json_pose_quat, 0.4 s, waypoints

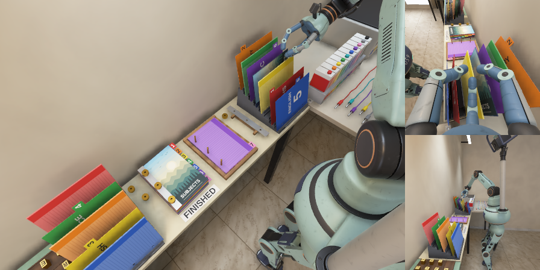R 401 -251 262, 21 86 -47, 83 -41 -38, 20, tips 0 -18 147, 15 9 146, -16 9 146. Base. Camera 59 434 803, 45 -35 -82, -68 -73 -6
{"arm": {"position": [0.401, -0.251, 0.262], "rotation": [0.400, -0.775, -0.364, -0.326], "gripper": 0.020, "thumb": [0.000, -0.018, 0.147], "index": [0.015, 0.009, 0.146], "middle": [-0.016, 0.009, 0.146]}, "base": [0.000, 0.000, 0.000]}

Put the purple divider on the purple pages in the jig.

{"arm": {"position": [0.462, -0.307, 0.263], "rotation": [0.319, -0.735, -0.520, -0.297], "thumb": [0.000, -0.018, 0.146]}, "base": [-0.001, 0.000, 0.000]}
